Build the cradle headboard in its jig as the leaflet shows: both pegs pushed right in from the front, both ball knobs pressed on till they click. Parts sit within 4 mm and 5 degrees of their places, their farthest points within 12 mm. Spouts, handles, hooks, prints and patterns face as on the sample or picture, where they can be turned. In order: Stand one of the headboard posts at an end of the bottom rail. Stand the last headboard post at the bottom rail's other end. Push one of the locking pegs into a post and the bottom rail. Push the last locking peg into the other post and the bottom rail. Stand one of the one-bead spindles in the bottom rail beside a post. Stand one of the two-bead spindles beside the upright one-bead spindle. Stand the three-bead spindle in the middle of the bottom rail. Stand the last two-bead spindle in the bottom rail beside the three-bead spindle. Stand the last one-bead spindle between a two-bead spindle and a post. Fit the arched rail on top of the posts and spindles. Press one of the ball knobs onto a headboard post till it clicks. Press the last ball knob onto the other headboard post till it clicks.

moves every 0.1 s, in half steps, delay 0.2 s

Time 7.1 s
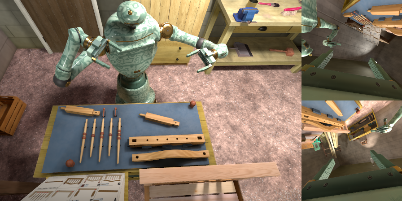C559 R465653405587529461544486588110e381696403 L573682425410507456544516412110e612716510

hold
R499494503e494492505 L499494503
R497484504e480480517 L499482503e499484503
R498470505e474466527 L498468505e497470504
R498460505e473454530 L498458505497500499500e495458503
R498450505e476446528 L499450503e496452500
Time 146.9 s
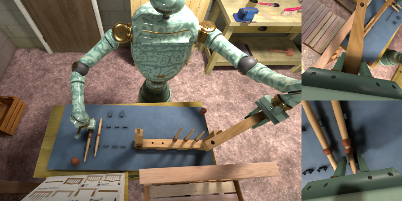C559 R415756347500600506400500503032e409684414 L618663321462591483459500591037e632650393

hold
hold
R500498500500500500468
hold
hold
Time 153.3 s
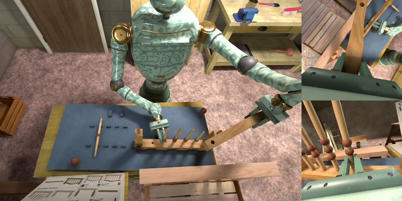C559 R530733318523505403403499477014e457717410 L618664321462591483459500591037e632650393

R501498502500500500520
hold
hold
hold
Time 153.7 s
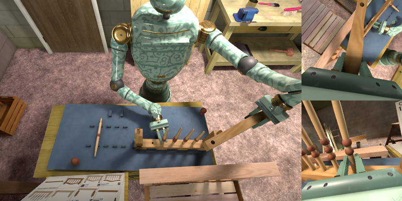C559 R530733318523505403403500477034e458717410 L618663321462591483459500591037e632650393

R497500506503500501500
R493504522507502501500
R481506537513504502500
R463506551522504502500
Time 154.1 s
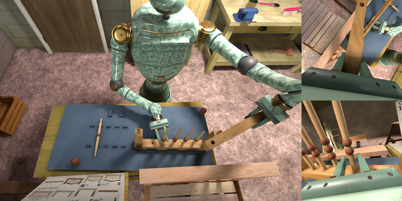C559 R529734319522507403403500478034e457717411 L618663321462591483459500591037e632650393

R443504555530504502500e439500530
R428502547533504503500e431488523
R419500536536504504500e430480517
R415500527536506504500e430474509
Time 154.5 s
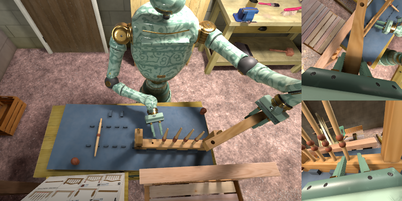C559 R520735330519526405402502480034e448718417 L618663321461591483459500591037e632650393

R409502520536506504500e430466505
R406500515536504504500e431458502
R405500513536504504500e433452501
R405500513536506504500e435446500
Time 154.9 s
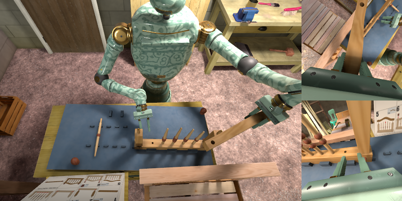C559 R498735336515554417401504485034e429710420 L618663321462591483459500591037e632650393

R404498512536506504500e438440498
R403498513536506504500
R403500513536506504500
R403500513539504505500
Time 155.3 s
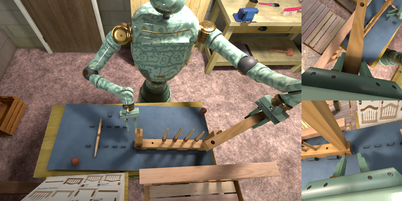C559 R480735338511572431401505489034e418701420 L618663321462591483459500591037e632650393

R403498513538504503500
R404498514536506504500
R405500513537506506500
R408502514537506506500
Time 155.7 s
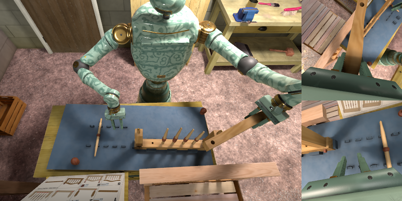C559 R459735341507588453400505494034e408688421 L618663321462591483459500591037e632650393

R413506514536506504500
R419512513536504504500
R429524515536504504500
R446538513534504505500
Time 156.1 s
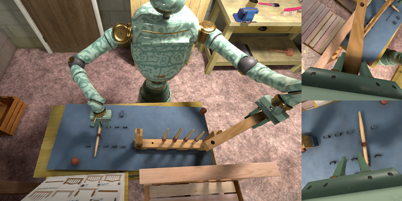C559 R439736344503598479400503499034e404680420 L618663321462591483459500591037e632650393

R463546511529504503500
R481544508520504503500
R494532505511502503500
R499514503
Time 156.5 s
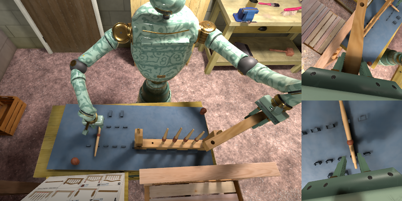C559 R429744347501600502400501503034e407681415 L618663321462591483459500591037e632650393

hold
R501500502500500500500
hold
hold
R501506502
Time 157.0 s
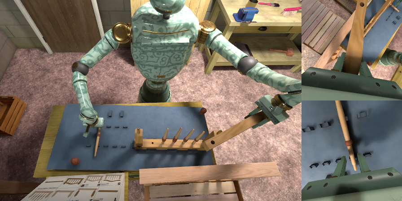C559 R429748347501600506400500503034e409683413 L618663321462591483459500591037e632650393

R501518502
R500530500
R498534501
R501528502
R501518502
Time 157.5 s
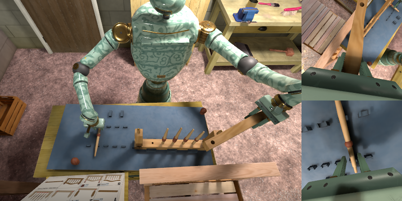C559 R429751347501600506400500503034e410685413 L618663321462591483459500591037e632650393

hold
hold
hold
R498500501500502500466
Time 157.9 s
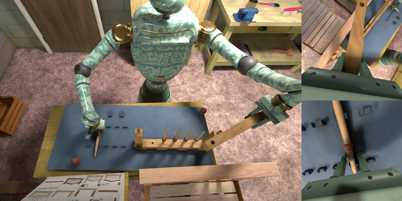C559 R429756347500600506400500503034e412687413 L618663321462591483459500591037e632650393

hold
R501498502
hold
R500490500497498499500
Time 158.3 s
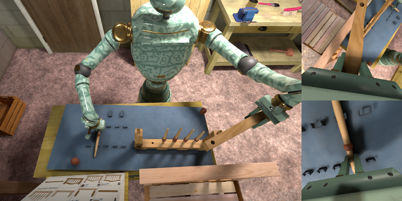C559 R429756347500600506400500504014e412687413 L618663321462591483459500591037e632650393

R502474499492498497500
R510456497483498498500
R523442497474496498500
R538438498467496497500
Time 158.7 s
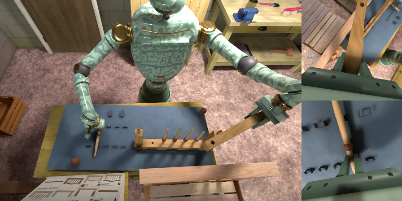C559 R429753347501600503400501503014e410686414 L618664321462591483459500591037e632650393

R551446498464496496500
R560454498463496494500
R564460498465496494500
R567464499466494495500
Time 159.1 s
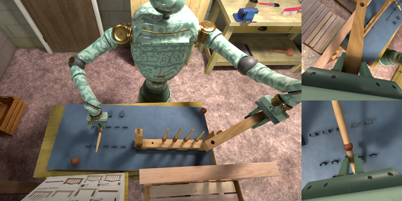C559 R437741346502598479400502500014e403680422 L618663321462591483459500591037e632650393

R568466501464494496500
R570466500463496494500
R572466499463496494500
R572468499464494496500
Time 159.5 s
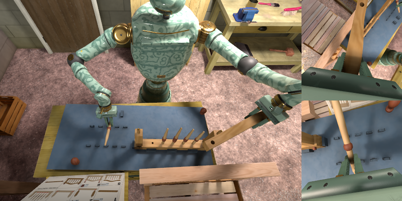C559 R451733345506589454400505495014e401680426 L618663321462591483459500591037e632650393

R572468499462494497500
R573466498461496495500
R572466496463496494500
R574470491464496496500
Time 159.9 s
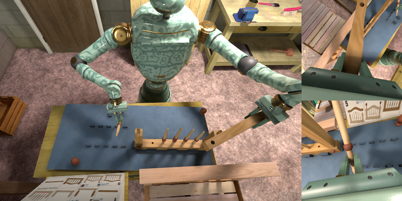C559 R467726345511572432401505489014e404687427 L618663321462591483459500591037e632650393

R576472485462496497500
R581476478462496497500
R586482466462496497500e569558480
R589490454464494496500
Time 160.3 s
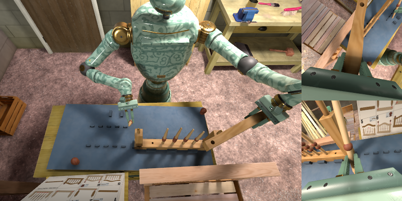C559 R484720343515551415401505485014e414701427 L618663321462591483459500591037e632650393

R586498444464494496500
R576504438467496497500
R564510437470496498500e564520467
R545514443477494499500
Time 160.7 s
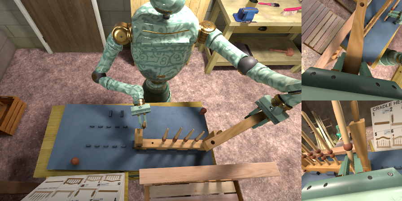C559 R503718333519525405402503481014e431713421 L618663321462591483459500591037e632650393

R524516456484496499500
R510512472491498500500
hold
hold
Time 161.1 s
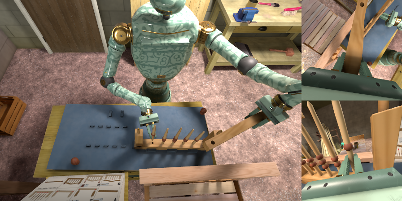C559 R514721320522507403403500478014e443716416 L618664321462591483459500591037e632650393

hold
hold
hold
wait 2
R497506499
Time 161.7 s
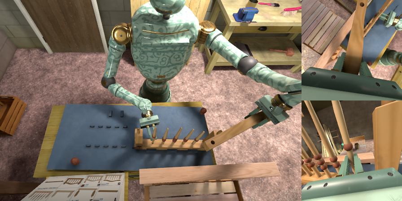C559 R514722319523506403403500477014e443716415 L618663321462591483459500591037e632650393

R496512497499500498500
R499512498
R500512500
R501518502
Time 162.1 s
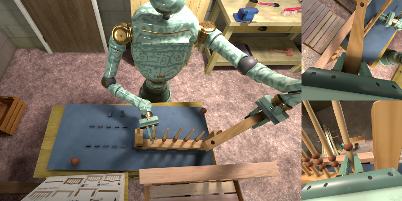C559 R514724318523506403403500477014e444716415 L618663321462591483459500591037e632650393

R499522503
R499528503
R499536498
R500532500
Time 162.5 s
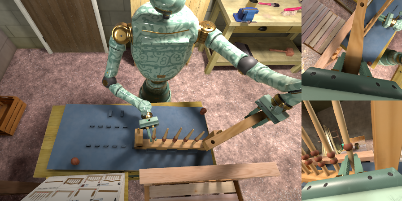C559 R514727319523505403403500477014e445717416 L618663322462591482459500591037e632650393

R500528500e507502501
R500528500e506502499
R500526500e507502501
R500514500
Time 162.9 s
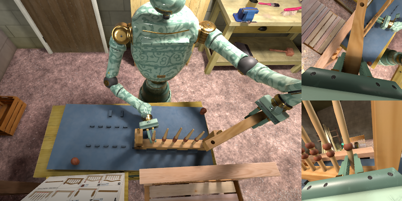C559 R514733318523505403403500477014e447718417 L618663322462591483459500591037e632650393

R498506501
hold
R498504501
hold
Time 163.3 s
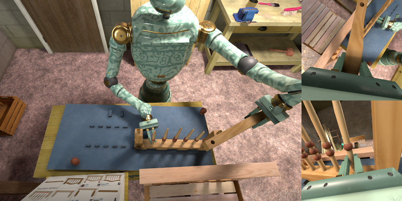C559 R514734318523505403403500477014e447718417 L618664321462591483459500591037e632650393

hold
R500500500500500500500
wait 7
R500498500500500500540
R500500500500500500540
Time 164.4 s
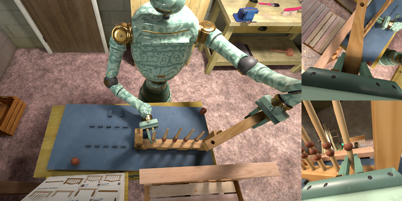C559 R514734318523505403403500477014e447718417 L618663321462591483459500591037e632650393

R500498500500500500540
R499498503
hold
R495500512502502499500
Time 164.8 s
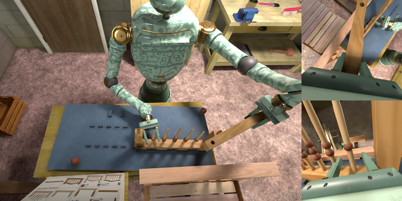C559 R514734318523505403403500477060e447718417 L618663321462591483459500591037e632650393

R490502528506506499500
R472504546509510500500
R452502559512512498500
R428500556515514499500e446496548
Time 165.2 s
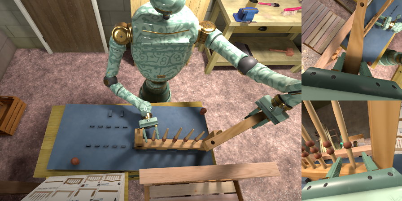C559 R512734322520508402402501480060e446719420 L618664321462591483459500591037e632650393

R403500539517518498500e437484540
R375502525515522499500e431476536
R372502510515520499500
R385502497515516499500
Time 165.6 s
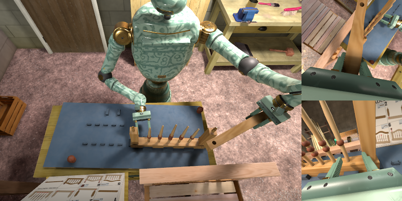C559 R493735333508521403400504492060e431717431 L619664321461591483459500591037e632650393

R393500486515516499500
R394500479517516498500e449458497
R392500475517516498500e453454488
R391500469515516499500e460454487
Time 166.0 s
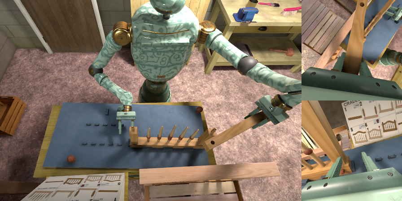C559 R471735331499532405400506503060e421711434 L619664321461591483459500591037e632650393

R396502469515516499500e466456486
R397500468517516498500
R397502468518516500500
R396502466518516500500
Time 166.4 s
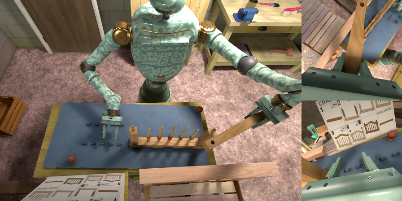C559 R448735325488543410401506516060e412701432 L618663321462591483459500591037e632650393

R398504465517516498500
R399506463517516498500
R401508462517516498500
R409514460518516500500e509482457
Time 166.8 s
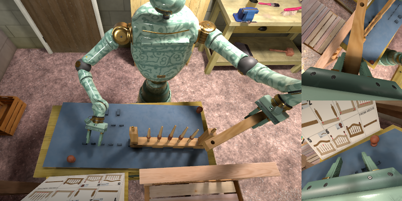C559 R425736317479554419404505529060e408693427 L618663321462591483459500591037e632650393

R419524457518516500500
R441526461513512500500
R469526471509508500500
R487518484506506499500
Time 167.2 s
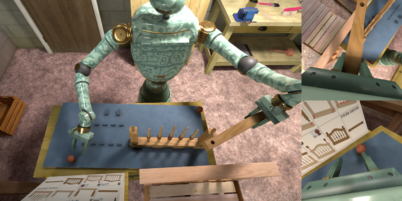C559 R404740306470565430409502541060e412690415 L618663321462591483459500591037e632650393

R499508494
hold
hold
hold
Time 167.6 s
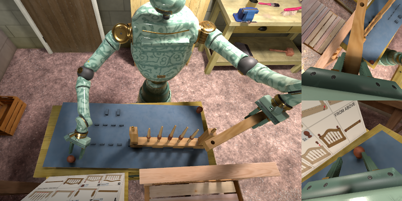C559 R403743304469567433410501543060e415691411 L618663321462591483459500591037e632650393

hold
R497498504
R486496512501502502500
R474494520501504502500
R472500515501506502500
R476506506
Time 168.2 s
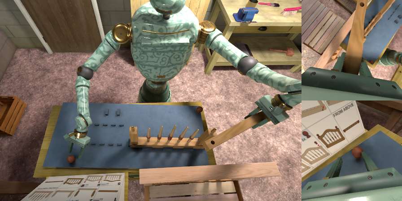C559 R400743306467567434411500545060e413690413 L618663321462591483459500591037e632650393

R488506499500502500500
hold
hold
R499498503
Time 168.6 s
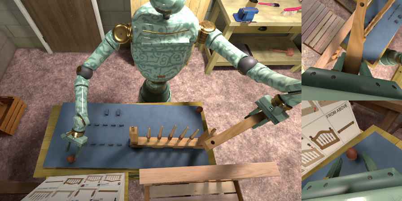C559 R397744306466567435411500547060e414690413 L618663321462591483459500591037e632650393

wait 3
R498504496
R494510489
R490518481
R485524476498502501500
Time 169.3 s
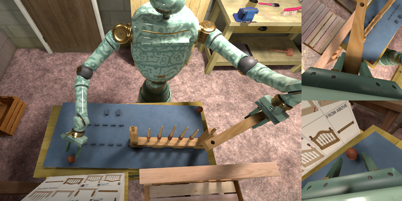C559 R397744306466567435412500547060e414690413 L618663321462591483459500591037e632650393

R485524476
R488522477
R492516484
R494508492
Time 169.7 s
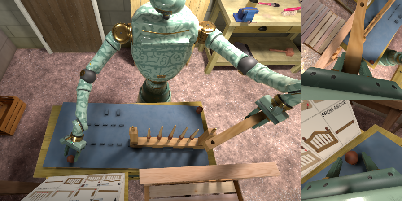C559 R393750300465567435412500547060e422692404 L618663321462591483459500591037e632650393

hold
hold
hold
R500500500500500500460
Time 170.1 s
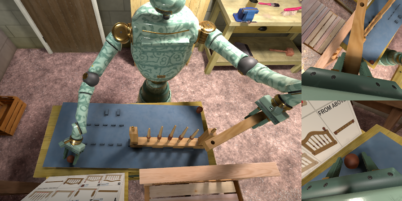C559 R392752298465567434412500547060e424692402 L618663321462591483459500591037e632650393

R500500500500500500460
R501498502500500500460
R499498503500500500490
R499498503500500500490
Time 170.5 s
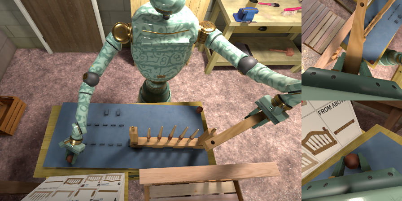C559 R393752298465567434412500547039e425692402 L618663321462591483459500591037e632650393

R500498500500500500490
R500490500
R501474502500496500500
R513454507500492500500
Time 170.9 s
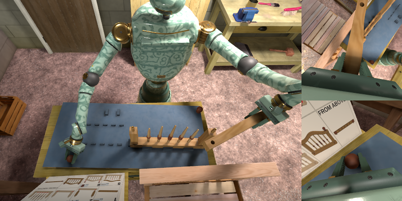C559 R393752298465567435412500547038e424692402 L618663321462591483459500591037e632650393

R532434515500490500500
R552426522500488500500
R569428527499486498500e455476539
R577434530499486498500e461474534
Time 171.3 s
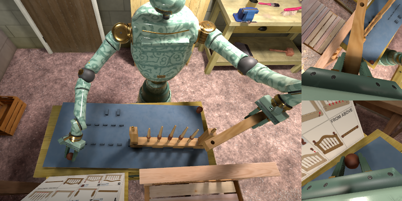C559 R397740300468567433409499542038e418690407 L618663321462591483459500591037e632650393

R578438533500488500500
R581440534502488499500
R583440533502488499500
R583440533500486500500 L492496502
